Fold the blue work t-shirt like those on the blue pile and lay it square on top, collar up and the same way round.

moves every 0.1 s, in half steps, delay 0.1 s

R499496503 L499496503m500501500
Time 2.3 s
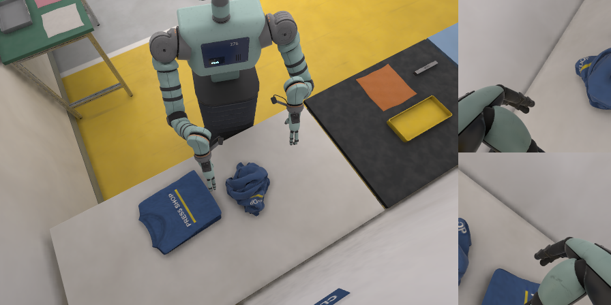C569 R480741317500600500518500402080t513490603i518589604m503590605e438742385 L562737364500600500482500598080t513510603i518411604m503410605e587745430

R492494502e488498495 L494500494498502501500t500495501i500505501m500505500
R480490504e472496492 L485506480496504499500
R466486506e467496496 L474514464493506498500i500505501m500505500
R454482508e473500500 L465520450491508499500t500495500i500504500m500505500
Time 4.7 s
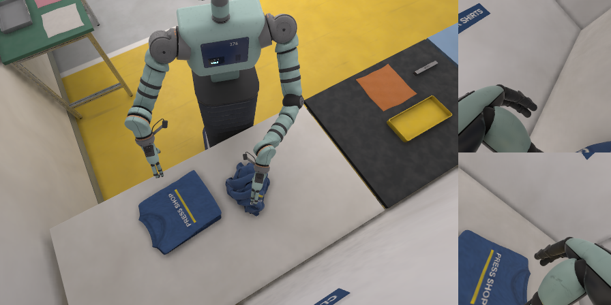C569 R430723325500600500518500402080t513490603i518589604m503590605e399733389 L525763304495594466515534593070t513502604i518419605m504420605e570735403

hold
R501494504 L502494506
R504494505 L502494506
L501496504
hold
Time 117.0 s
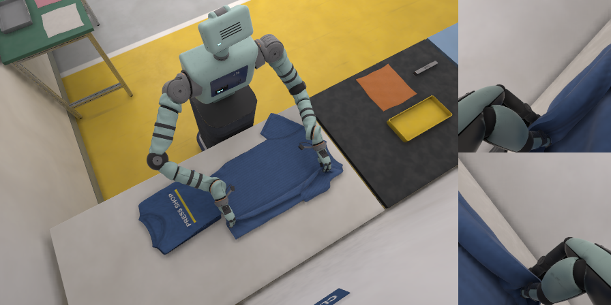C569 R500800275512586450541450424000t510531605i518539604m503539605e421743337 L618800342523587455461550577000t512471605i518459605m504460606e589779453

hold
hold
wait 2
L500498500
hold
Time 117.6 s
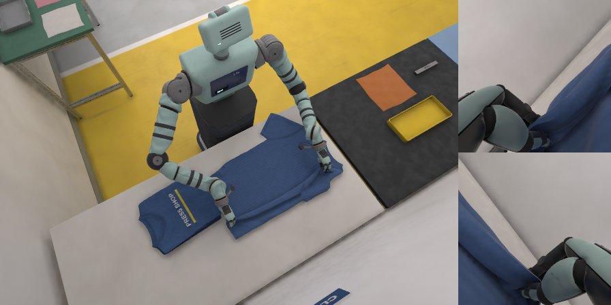C569 R500800275512586450541450424000t510531605i518539604m503539605e421743337 L618800342523587455461550577000t512471605i518459605m504460606e589779453

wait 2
Lt504469486i497517491m501510494
Lt502486494i499502498m500497498
Lt501507499i500484501m500482499
Lt501515500i500480501m500481500
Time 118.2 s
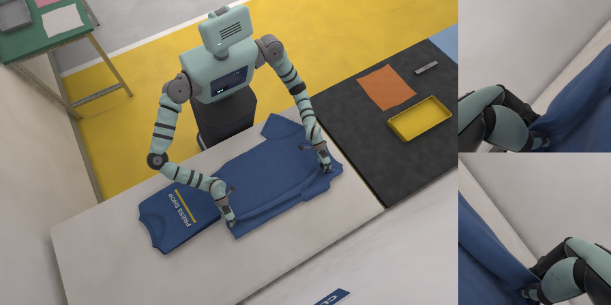C569 R500800275512586450541450424000t510531605i518539604m503539605e421743337 L618800342523587455461550577000t512471605i518459605m503459606e589779453

Lt501517500i499481500m501484500
Lt500511500i500488499m500489500
Lt500504499
Li500498500m500497500
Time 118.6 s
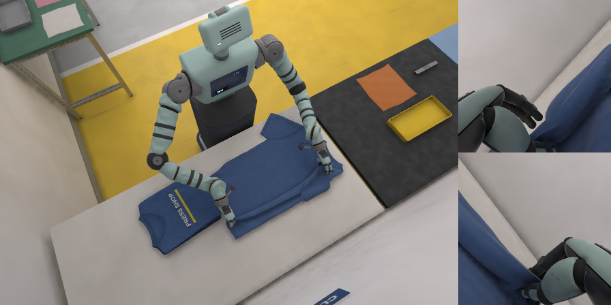C569 R500800275512586450541450424000t510531605i518539604m503539605e421743337 L618800342523587455461550577033t513485605i518438605m503439606e589779453

hold
hold
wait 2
L499482509
L497468516
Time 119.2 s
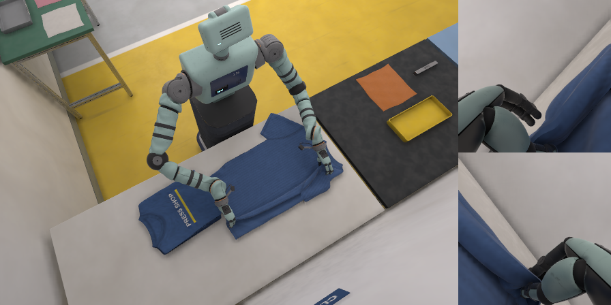C569 R500800275512586450541450424000t510531605i518539604m503539605e421743337 L618800342523587455461550577037t513485604i518436605m503436605e589779453

L491454519
L490442520
L489440512505500503500
L488444502510500505500
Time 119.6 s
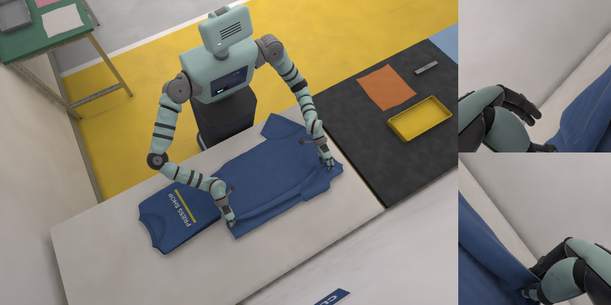C569 R500800275512586450541450424000t510531605i518539604m503539605e421743337 L616789346522587456461550578037t513485604i518436605m503436605e591778456

L486448488513502507500
L482452476515502508500
L478454465518502509500
L475456453519502509500
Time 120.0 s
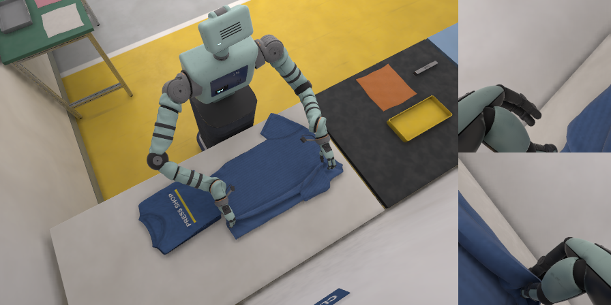C569 R500800275512586450541450424000t510531605i518539604m503539605e421743337 L613779342517592465460539583037t513485604i518436605m503436605e595773449

L473460441519502509500
L471464436518502509500
L474472445513502508500
L481482460510502505500
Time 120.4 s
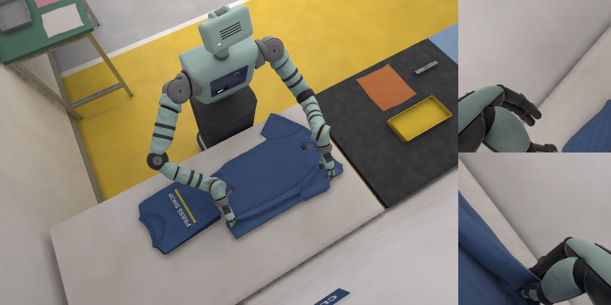C569 R500800275512586450541450424000t510531605i518539604m503539605e421743337 L607772329510597478459524588037t513485604i518436605m503436605e594765430

R499496504498500501500 L490490480
L497494497
hold
R501496502
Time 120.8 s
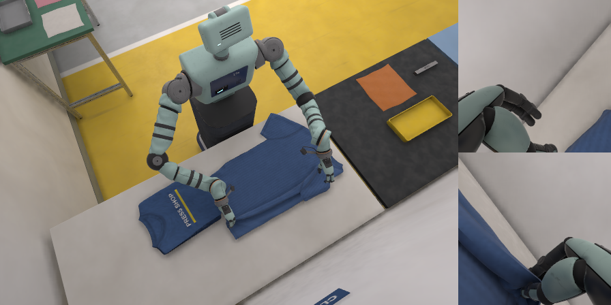C569 R500800275511586450541450424000t510531605i518539604m503539605e421743337 L604770325509598482459520589037t513485604i518436605m503436605e592761423

hold
hold
hold
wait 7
L508504498
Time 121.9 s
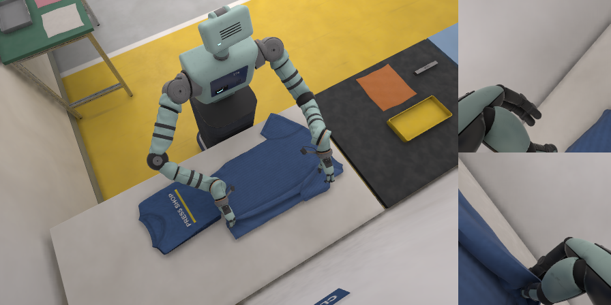C569 R500800275511586450541450424000t510531605i518539604m503539605e421743337 L605770325509598481459521589037t513485604i518436605m503436605e592761423

L518512492503498501500
L527520487505496503500
L531528484503496503500
L532534483503496501500
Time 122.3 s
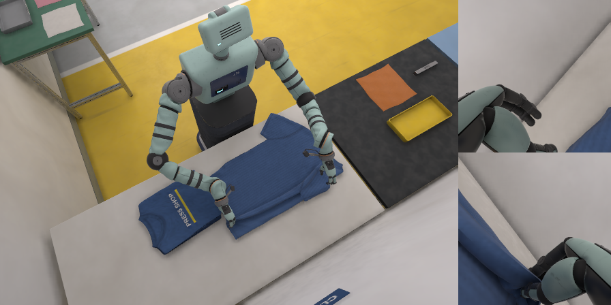C569 R500800275511586450541450424000t510531605i518539604m503539605e421743337 L608773323508598484458518589037t513485604i518436605m503436605e592759421

L532538483505496503500
L529538487505496503500
L522540489505496503500
L514540491505496503500
